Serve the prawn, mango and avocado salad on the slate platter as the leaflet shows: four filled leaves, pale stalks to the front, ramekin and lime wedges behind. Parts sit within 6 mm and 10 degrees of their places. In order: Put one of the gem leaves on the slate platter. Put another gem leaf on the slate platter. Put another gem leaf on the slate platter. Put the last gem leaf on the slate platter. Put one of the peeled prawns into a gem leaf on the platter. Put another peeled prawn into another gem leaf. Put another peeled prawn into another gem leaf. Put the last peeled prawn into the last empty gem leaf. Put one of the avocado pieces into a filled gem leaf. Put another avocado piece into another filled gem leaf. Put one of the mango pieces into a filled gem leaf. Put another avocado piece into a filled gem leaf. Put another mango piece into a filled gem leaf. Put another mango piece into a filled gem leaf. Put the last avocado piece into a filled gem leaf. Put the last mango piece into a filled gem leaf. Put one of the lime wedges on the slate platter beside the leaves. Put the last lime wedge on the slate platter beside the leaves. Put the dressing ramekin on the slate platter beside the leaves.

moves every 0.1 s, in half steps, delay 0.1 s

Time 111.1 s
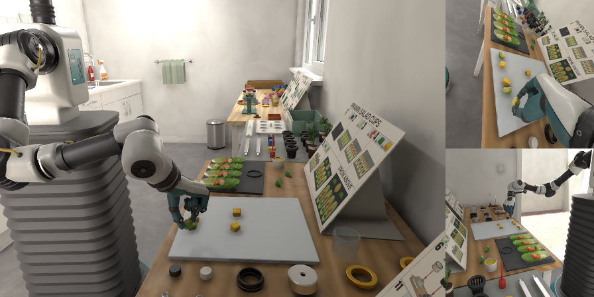C519 R476596400500600500564500577009t515530624i515563625m507545563r490543556l478542551e385557392

R518496630500472500500
R518496630500472500500
R517496631500472500500
R515498630500472500500
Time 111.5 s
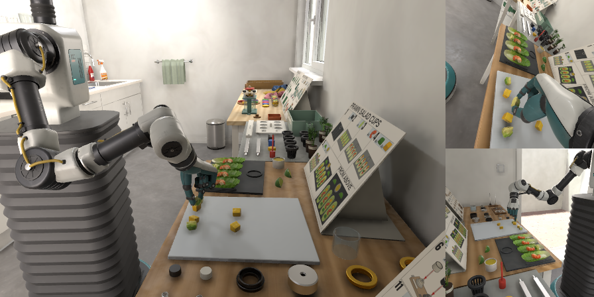C519 R480596426500600500548500588009t515530624i515563625m507545563r490543556l478542551e395569413

R517498631500472500500
R517496631499472502500
R515496630500472500500
R514498625500472500500
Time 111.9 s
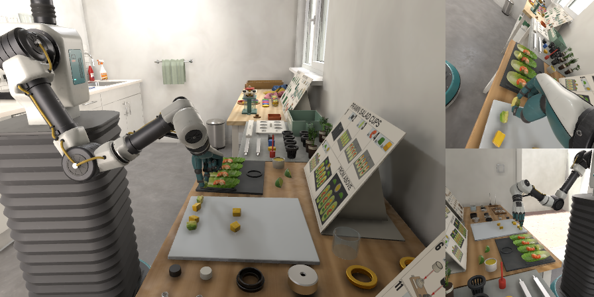C519 R484596453500600500530500596009t515530624i515563625m507545563r490543556l478542551e406572439

R512508605500476500500
R509516578500484500500
R503524541500492500500
R501526514
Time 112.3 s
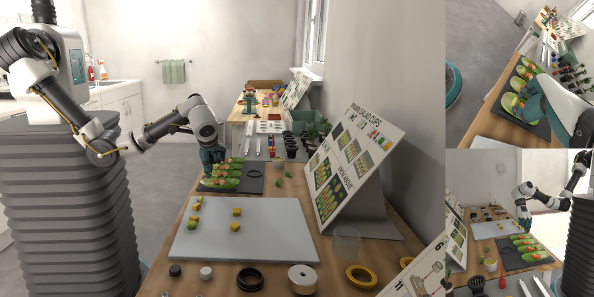C519 R486599469499600500517500599009t515530624i515563625m507545563r490543556l478542551e410570455

R497524501
R498520499
R499512502
R499508502
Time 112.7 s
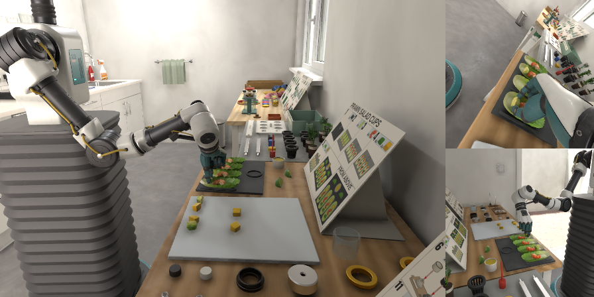C519 R486604469500600500517500599009t515530624i515563625m507545563r490543556l478542551e409570455

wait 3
Rt500508498i501492498
Rt500503499i500497499
Rt500499500i500501500
Rt500497500i500503500
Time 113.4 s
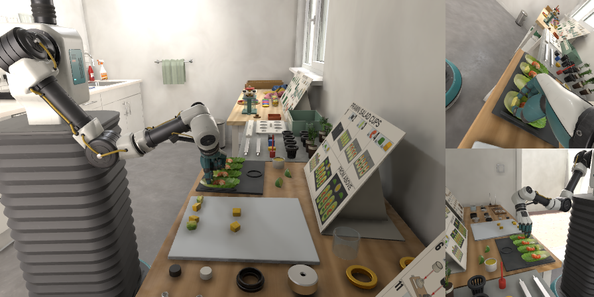C519 R486604469500600500517500599010t515529624i515564625m507545563r490543556l478542551e409570455

Rt500496500i500504500
hold
Rt500496500i500504500
R496498502
Rt501495501i500504501
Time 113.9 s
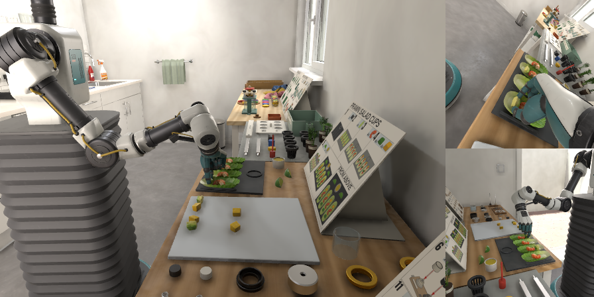C519 R486604469500600500517500599012t515528624i515565625m507545563r490543556l478542551e409570455

R496494502i499505501
R499486502t500495501
R499476502t500495501i499505501
R500468496498502499500
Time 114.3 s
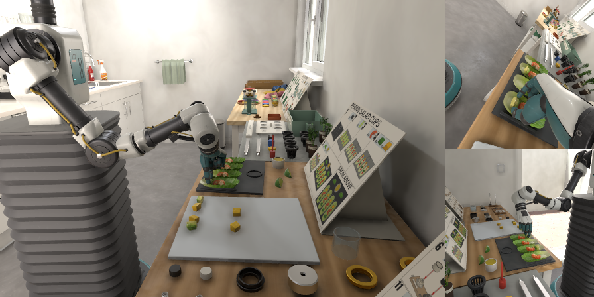C519 R486603469500600500517500599018t515524624i515569625m507545563r490543556l478542551e409570455

R507462469498510499500t500501500i500499500m500499504r500500503l500499503
R516462438500520500500m500499506r500499504
R524474405500530500500r500498507l501498506
R530488387500536500500m500500504l501499503
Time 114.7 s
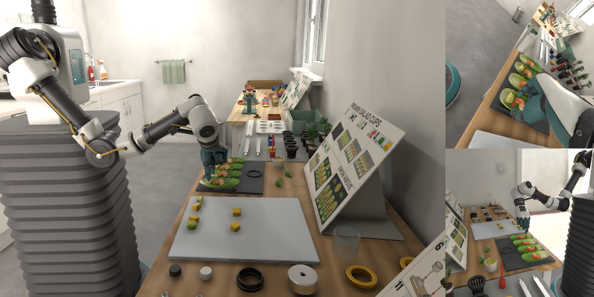C519 R488596461500600500526500596018t515524625i515569626m507544567r490542559l478541553e411569445

R532496377500538500500r500500504
R531496379501538498500m499500502r500500502l500500502
R530496380501538498500m499500502r500500502
R532496380498540499500
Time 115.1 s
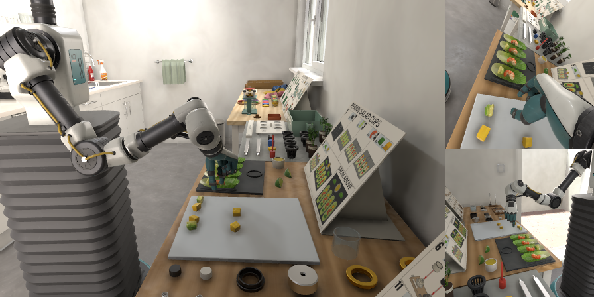C519 R495596436500600500551500586017t515524624i515569626m506544570r490541564l478540557e410566426

R533496378498540499500m500500502r500500502l500500502
R531496381498538499500m500500502r500499501
R526496394500532500500m500500502
R521496415498528499500m500500502l501500501
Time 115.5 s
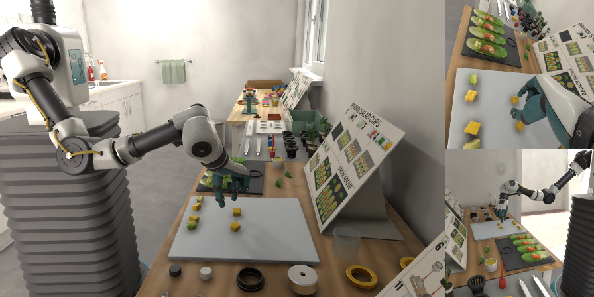C519 R502596411499600500572500569017t515524624i515569626m506543572r490540566l478539559e412559414

R512496453m500500502
R502496485498506499500
hold
hold
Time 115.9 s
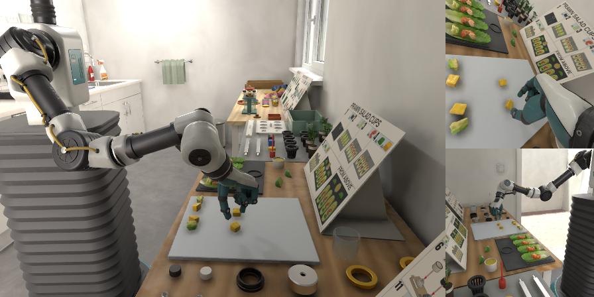C519 R504596402499600500578500562017t515524624i515569626m506543574r490540566l479539560e413557411

hold
R499510502i500501500
R499524502
R498534503
